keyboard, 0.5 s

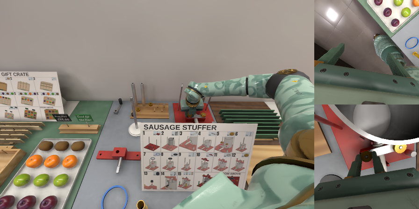R 189 553 493, 10 98 19, 100 -10 -3, 27. L -511 284 -79, 0 100 1, 87 0 49, 110. Base. Camera 626, 0 69 72, 100 0 0

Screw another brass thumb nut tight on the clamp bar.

R> i6 e60 j12 x8
